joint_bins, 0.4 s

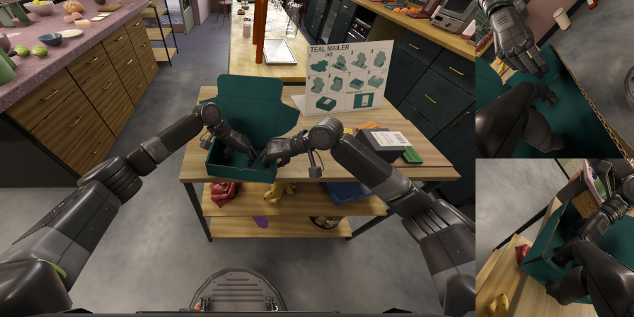R joints 46 41 -47 104 71 -67 -39, 474 -126 894, 23 -3 -97, 17 99 1, 19, tips 15 30 123, 24 65 125, 6 63 125, -10 41 63, -21 39 57. L joints 63 15 -62 66 87 -74 -58, 509 -6 867, 1 0 -100, 14 99 0, 60, tips 16 -10 124, 24 -86 125, 7 -84 125, -10 -40 65, -21 -39 59. Torso joints 312. Base. Head 0 49. Camera 82 0 1399, 64 0 -77, 0 -100 0

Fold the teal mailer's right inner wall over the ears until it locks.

122 128 142 109 171 129 107 3 129 133 127 127 123 127 127 123 127 128 128 127 128 128 127 128 128 128 128 128 128 128 162 128 128 128 128 128 128 128 128 128 128 128 128 128 128 128 128 128 128 128 128 128
